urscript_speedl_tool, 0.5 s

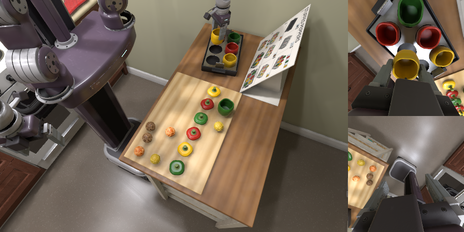R -417 529 218, 0 100 -1, -97 0 -26, 94. L 192 707 907, -1 100 0, 38 1 -93, 64. Base. Camera 846, -5 86 50, 100 6 0

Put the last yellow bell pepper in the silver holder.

speedl(in_tool([0.000, 0.000, 0.000, 0.00, 0.00, 0.00]), a=5) # right
rq_move(0) # right
speedl(in_tool([-0.001, 0.001, 0.058, 0.00, 0.00, -0.02]), a=5) # left
rq_move(89) # left
set_base([0.000, 0.000, 0.000])
